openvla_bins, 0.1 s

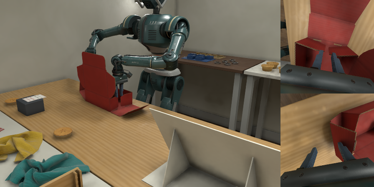R -354 -91 1798, 0 99 -13, 65 -9 -75, 66. L -129 6 1537, 1 94 33, -72 23 -65, 26. Base. Camera 586, -1 -95 -32

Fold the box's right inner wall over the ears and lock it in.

138 127 117 124 130 124 153 128 128 128 128 128 128 70 128 128 128
